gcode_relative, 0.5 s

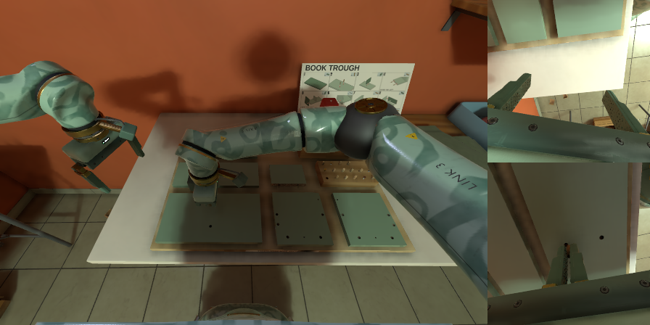R 404 90 81, 0 0 -100, -100 0 0, 6. L 436 308 185, 0 -1 -100, -94 34 -1, 110. Base. Head 0 50. Camera 149 2 554, 64 0 -77, 0 -100 0

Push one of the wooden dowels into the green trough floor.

T1 G91 G1 X0.0 Y0.2 Z-1.7 A0.0 B0.0 C0.0 S0.3
